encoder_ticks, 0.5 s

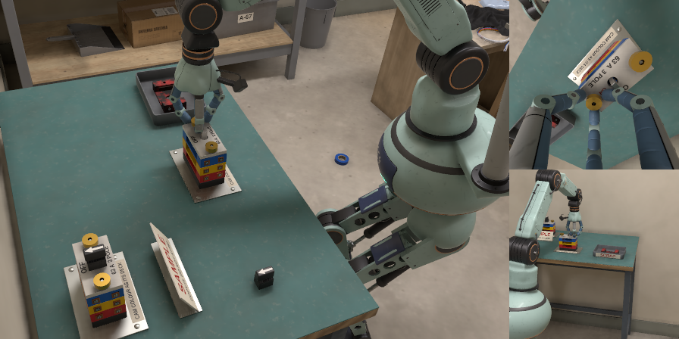R joints -13 26 82 -2 62 -21, 521 125 110, -1 0 -100, 82 57 0, 29, tips 0 -22 146, 19 11 146, -20 12 147. Torso joints 215. Camera 505 1013 796, -9 -73 -68, -100 5 9
1896,2343,2984,2021,2757,1812,29,0,-22,146,19,11,146,-20,12,147,215

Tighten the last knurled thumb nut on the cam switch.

1893,2345,2982,2017,2759,1042,31,0,-23,147,21,12,147,-19,11,147,215
